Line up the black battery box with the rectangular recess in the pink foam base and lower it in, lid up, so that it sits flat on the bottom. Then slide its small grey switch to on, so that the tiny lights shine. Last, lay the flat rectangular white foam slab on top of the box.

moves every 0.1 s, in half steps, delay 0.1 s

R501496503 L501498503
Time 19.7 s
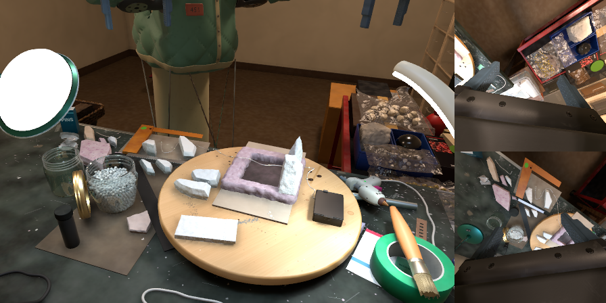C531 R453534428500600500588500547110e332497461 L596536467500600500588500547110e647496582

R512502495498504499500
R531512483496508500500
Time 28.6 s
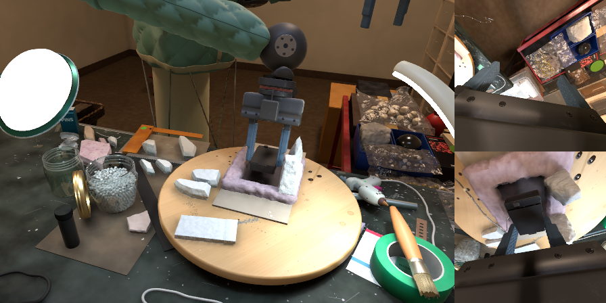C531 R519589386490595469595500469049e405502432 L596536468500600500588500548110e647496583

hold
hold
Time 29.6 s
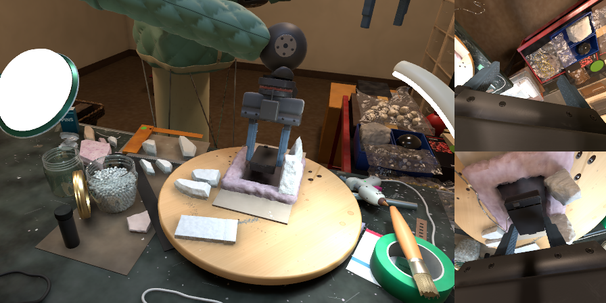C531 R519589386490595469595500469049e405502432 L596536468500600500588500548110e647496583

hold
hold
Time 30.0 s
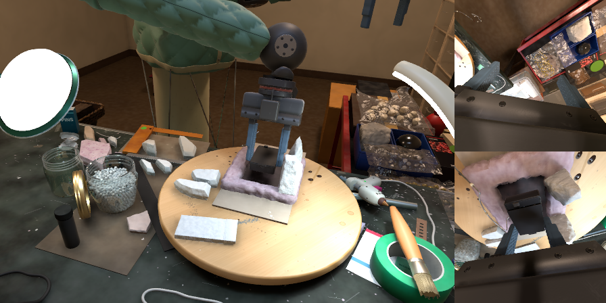C531 R519589386490595469595500469049e405502432 L596536468500600500588500548110e647496583

hold
hold
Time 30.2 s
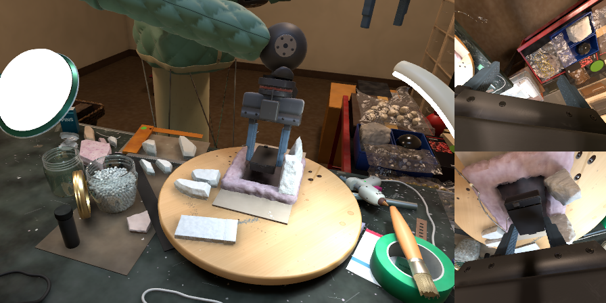C531 R519589386490595469595500469049e405502432 L596536468500600500588500548110e647496583

hold
hold
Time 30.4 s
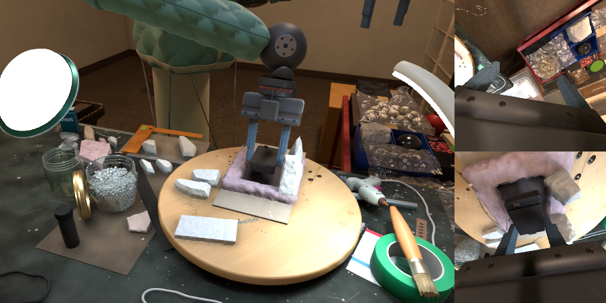C531 R519589386490595469595500469049e405502432 L596536468500600500588500548110e647496583

hold
hold
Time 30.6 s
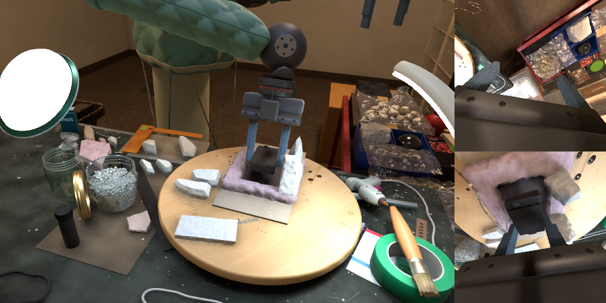C531 R519589386490595469595500469049e405502432 L596536468500600500588500548110e647496583

hold
hold
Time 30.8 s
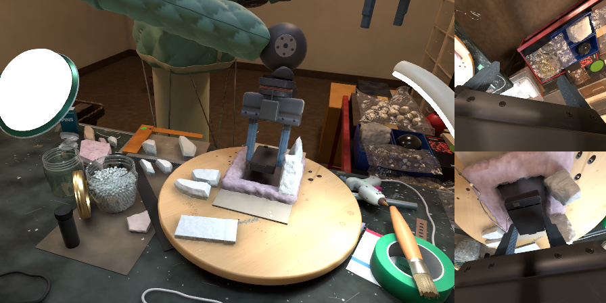C531 R519589386490595469595500469049e405502432 L596536468500600500588500548110e647496583

hold
hold
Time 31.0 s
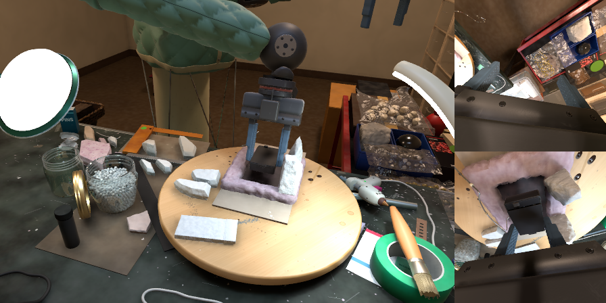C531 R519589386490595469595500469049e405502432 L596536468500600500588500548110e647496583

hold
hold
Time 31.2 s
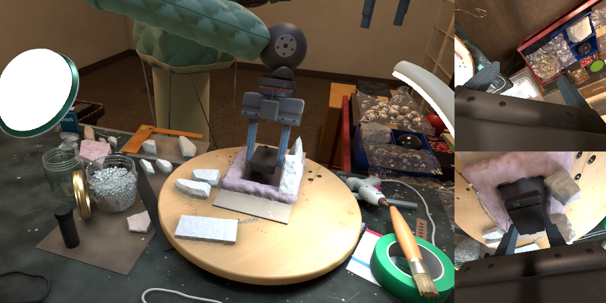C531 R519589386490595469595500469049e405502432 L596536468500600500588500548110e647496583

hold
hold
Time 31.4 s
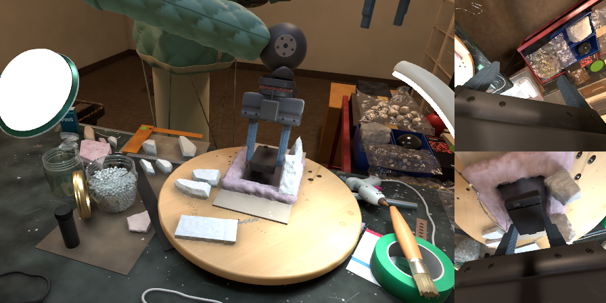C531 R519589386490595469595500469049e405502432 L596536468500600500588500548110e647496583

hold
hold
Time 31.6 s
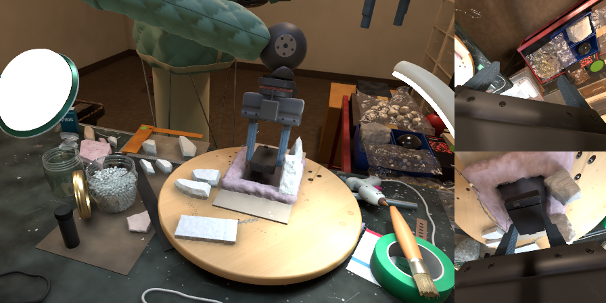C531 R519589386490595469595500469049e405502432 L596536468500600500588500548110e647496583

hold
hold
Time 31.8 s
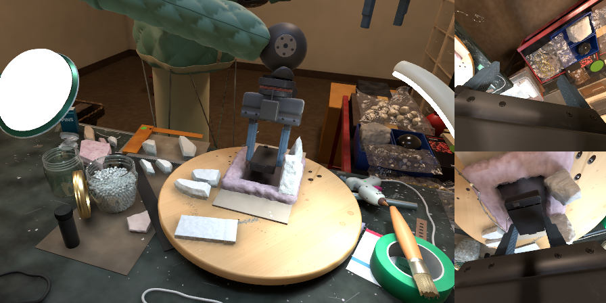C531 R519589386490595469595500469049e405502432 L596536468500600500588500548110e647496583

hold
hold
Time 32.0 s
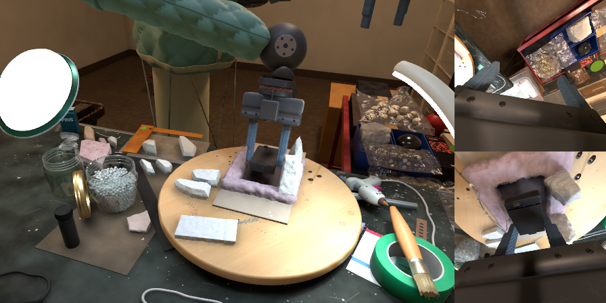C531 R519589386490595469595500469049e405502432 L596536468500600500588500548110e647496583

hold
hold
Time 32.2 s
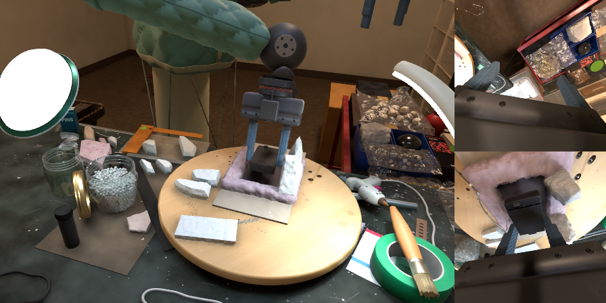C531 R519589386490595469595500469049e405502432 L596536468500600500588500548110e647496583

hold
R497508501
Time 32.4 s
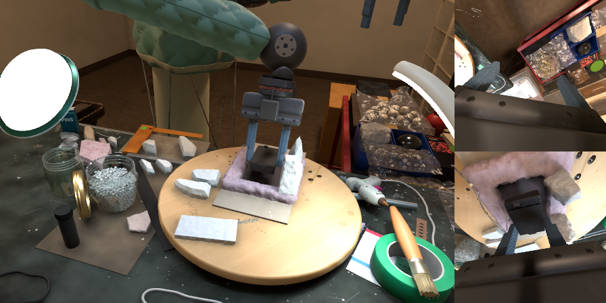C531 R519589386490595469595500469049e405502432 L596536468500600500588500548110e647496583

R497518498
R497522498
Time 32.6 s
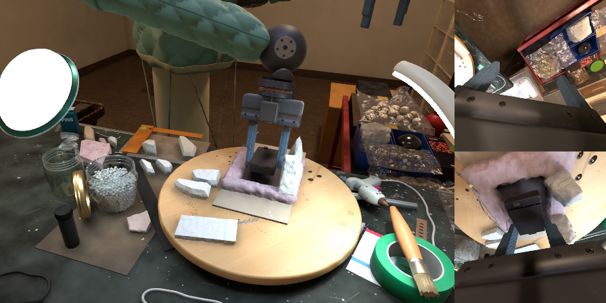C531 R519590386490595469595500469049e405503432 L596536468500600500588500548110e647496583

R497516501
R498514503
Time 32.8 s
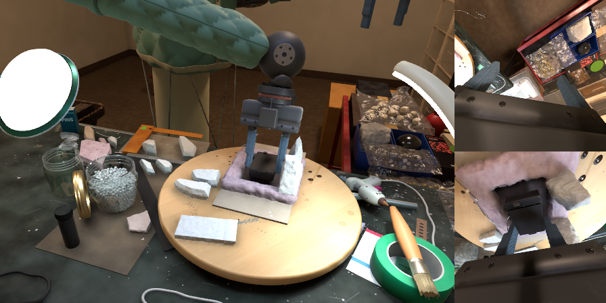C531 R519593385490595469595500469049e405504431 L596536468500600500588500548110e647496583

R499512502
R499508502
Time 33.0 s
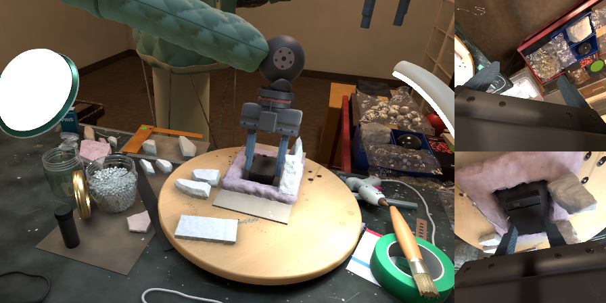C531 R519595385490595469595500469049e405505431 L596536468500600500588500547110e647496583

hold
hold
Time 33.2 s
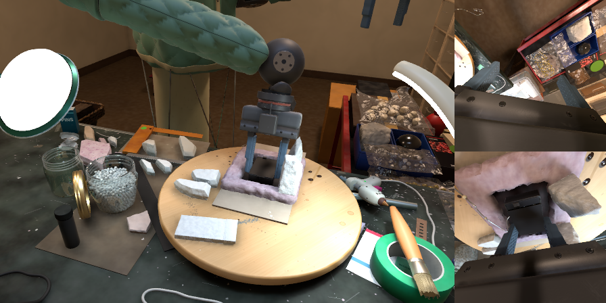C531 R519596385490595469595500469049e406506431 L596536468500600500588500547110e647496583

hold
R497498501500500500510
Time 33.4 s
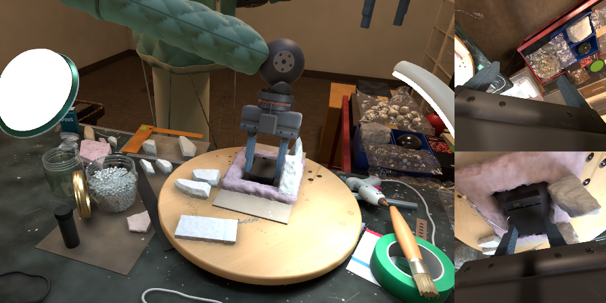C531 R519596385490595469595500469049e406506431 L596536468500600500588500548110e647496583

R497498501500500500504
hold
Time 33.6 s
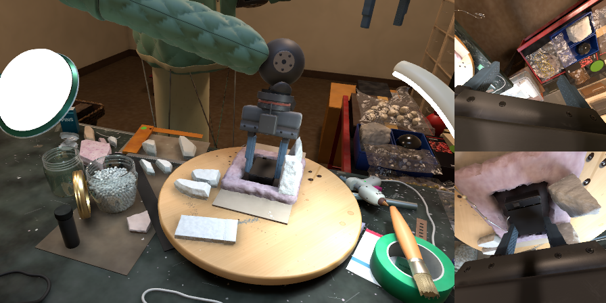C531 R519596385490595469595500469050e406506431 L596536468500600500588500548110e647496583

hold
hold
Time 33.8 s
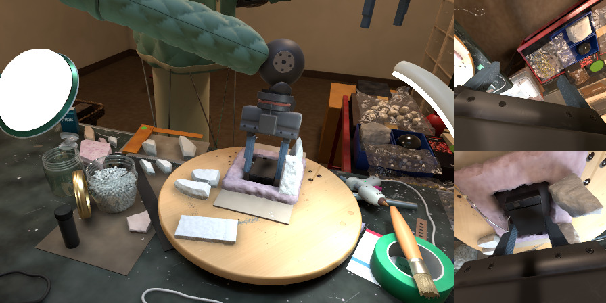C531 R519596385490595469595500469053e406506431 L596536468500600500588500548110e647496583

R498482503
R500462507501500498500
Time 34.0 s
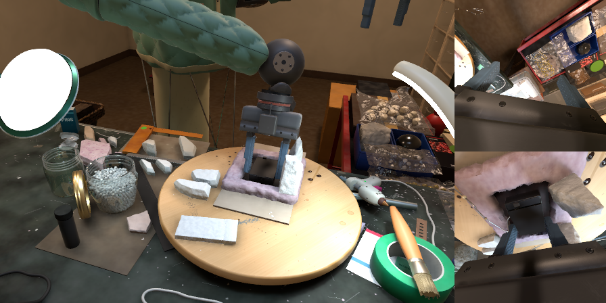C531 R519596385490595469595500469053e406506431 L596536468500600500588500548110e647496583

R505454519509500496500
R511462537523500493500
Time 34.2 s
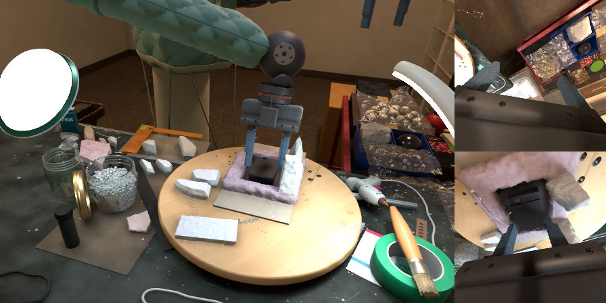C531 R519591386490595470595500469053e405504431 L596536468500600500588500547110e647496583

R514480548533500491500
R512496551537500492475
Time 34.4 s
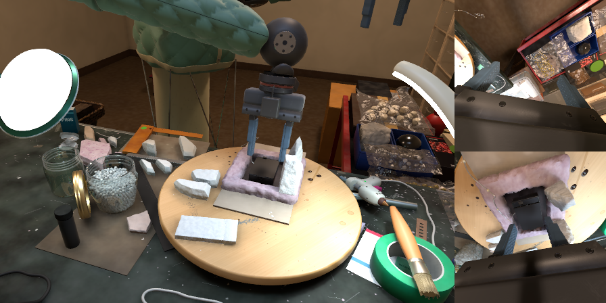C531 R521587391493598480595500469053e404504431 L596536468500600500588500548110e647496583

R510510543532500493500
R506520529521500496500
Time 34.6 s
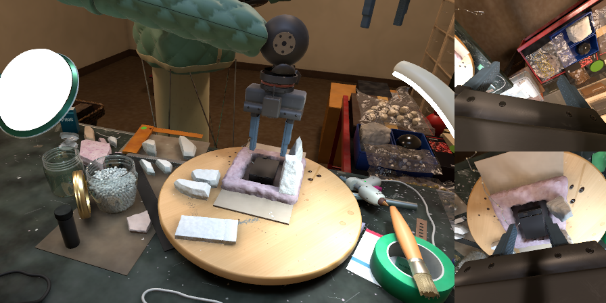C531 R522588396496600493595502469053e403507431 L596536468500600500588500548110e647496583

R502518517511500497500
R500506507
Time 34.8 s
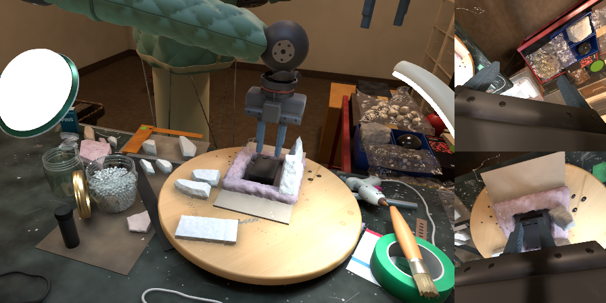C531 R523591399497600500595503470028e403509431 L596536468500600500588500547110e647496583

hold
hold
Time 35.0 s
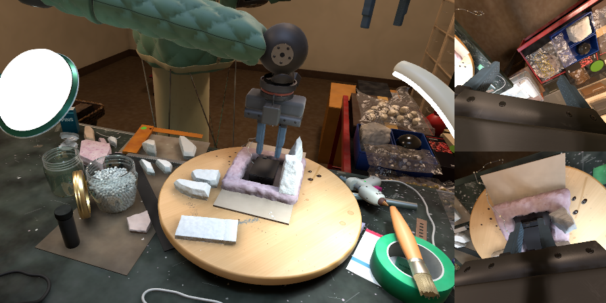C531 R523591399498600501595502470028e403510431 L596536468500600500588500547110e647496583

hold
R499498502
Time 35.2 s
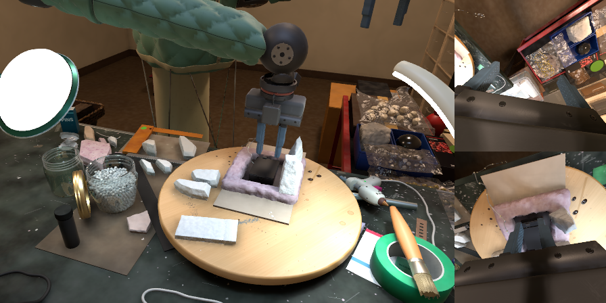C531 R523591399498600501595502470028e403510431 L596536468500600500588500547110e647496583

hold
hold
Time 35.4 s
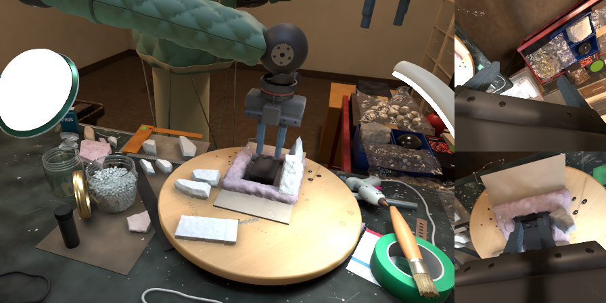C531 R523591399498600501595502470028e403510431 L596536468500600500588500548110e647496583

hold
hold
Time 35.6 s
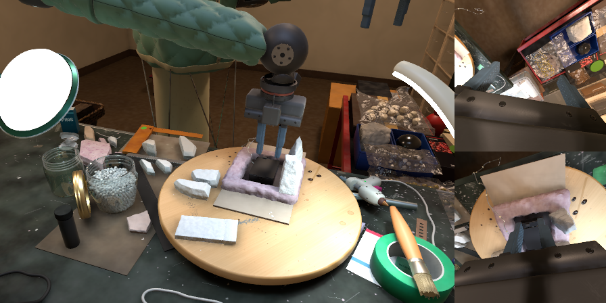C531 R523591399498600501595502470028e403510431 L596536468500600500588500548110e647496583

hold
R496496502
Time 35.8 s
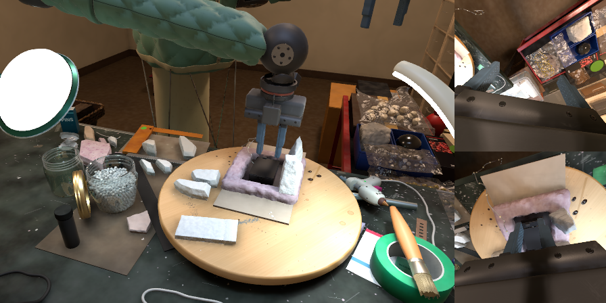C531 R523591399498600501595502470028e403510431 L596536468500600500588500548110e647496583

hold
hold
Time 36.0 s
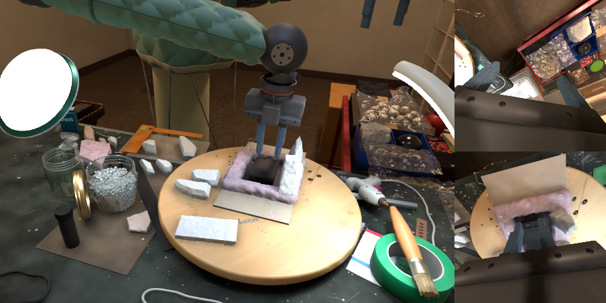C531 R523591399498600501595502470028e403510431 L596536468500600500588500548110e647496583

hold
hold
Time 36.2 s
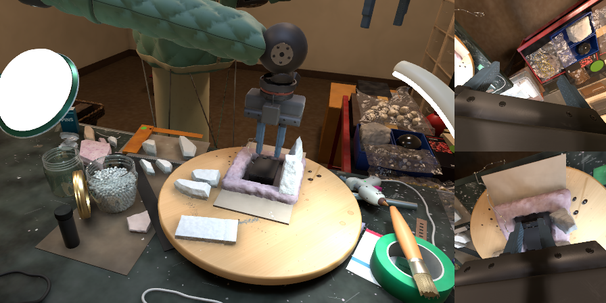C531 R523591399498600500595502470028e403510431 L596536468500600500588500548110e647496583

hold
hold
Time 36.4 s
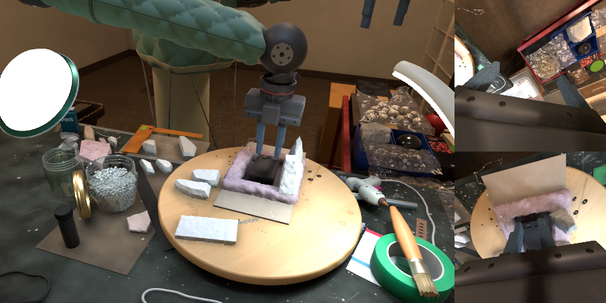C531 R523591399498600501595502470028e403510431 L596536468500600500588500548110e647496583

R499502502e520504498
R499508502
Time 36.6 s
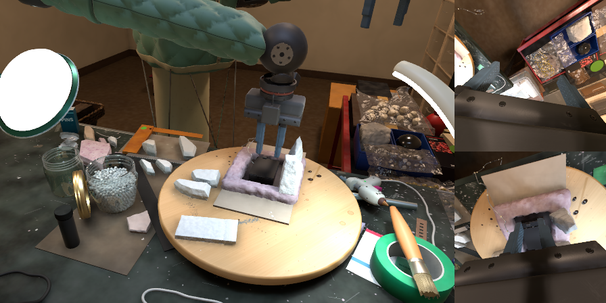C531 R523591399498600501595502470028e403510431 L596536468500600500588500548110e647496583

R499510502
R499510502
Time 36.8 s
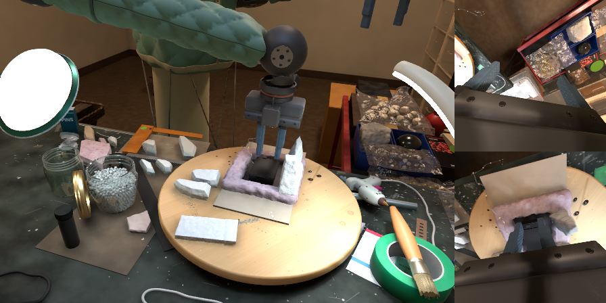C531 R523593399498600501595502470028e404510431 L596536468500600500588500548110e647496583

R499508502
R499508502
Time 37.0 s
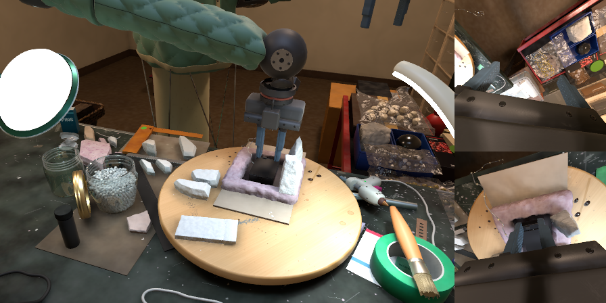C531 R523594399498600501595502470028e404510431 L596536468500600500588500548110e647496583

hold
R499506502502500501495
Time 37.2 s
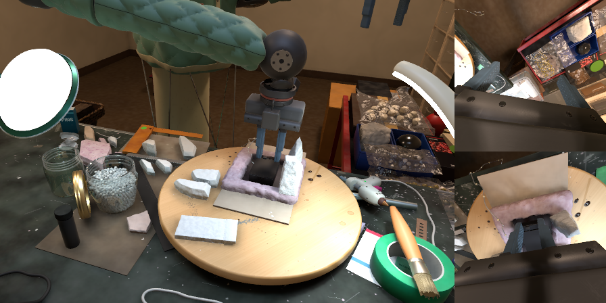C531 R523594399498600500595502470028e404511430 L596536468500600500588500548110e647496583

R502506501
R503504499
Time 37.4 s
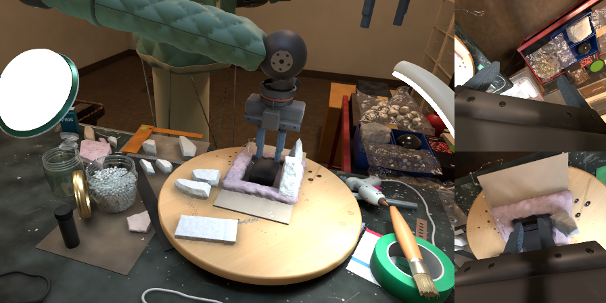C531 R523594399498600501595502469028e404511430 L596536468500600500588500548110e647496583

hold
R499504502500500500493
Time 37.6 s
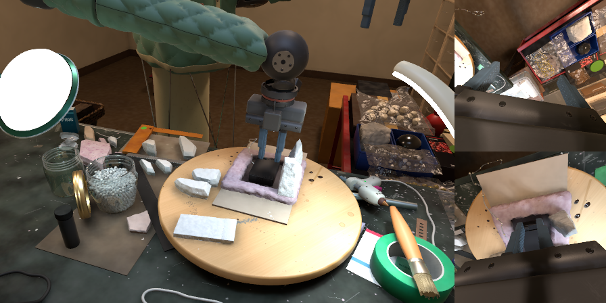C531 R524594399498600501595502469024e405511430 L596536468500600500588500548110e647496583

hold
R496504502
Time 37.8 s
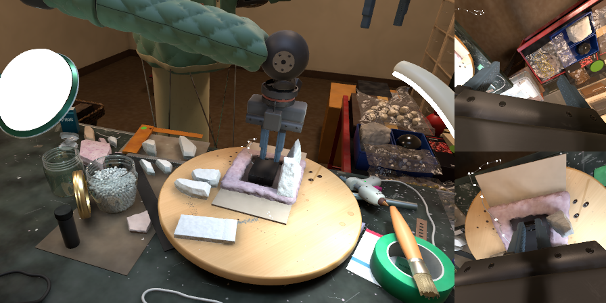C531 R524594399498600501595502469019e405511430 L596536468500600500588500548110e647496583

hold
hold
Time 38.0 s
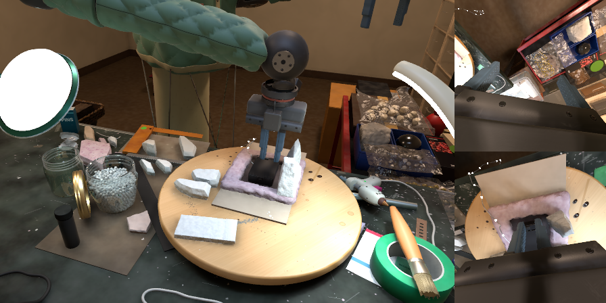C531 R524594399498600501595502469019e405511430 L596536468500600500588500548110e647496583

hold
hold
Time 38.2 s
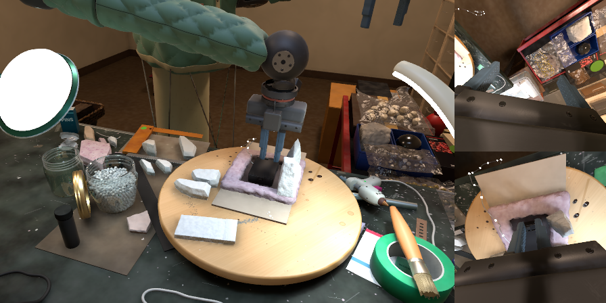C531 R524594399498600501595502469019e405511430 L596536468500600500588500548110e647496583

hold
R497482501499504502500
R494460499499508502500
